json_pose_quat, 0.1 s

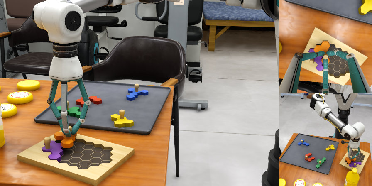R 613 135 53, 0 1 -100, -94 35 0, 8, tips 0 -10 199, 8 5 199, -10 6 199. Camera 291 1029 478, 14 -94 -32, -99 -16 1
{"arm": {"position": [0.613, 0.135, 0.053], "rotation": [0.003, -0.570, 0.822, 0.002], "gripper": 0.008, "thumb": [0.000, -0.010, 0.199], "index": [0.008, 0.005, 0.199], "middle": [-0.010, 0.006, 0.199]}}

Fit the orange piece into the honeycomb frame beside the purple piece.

{"arm": {"position": [0.613, 0.135, 0.051], "gripper": 0.000, "thumb": [0.000, -0.001, 0.196], "index": [-0.002, -0.002, 0.194], "middle": [0.001, 0.000, 0.195]}}
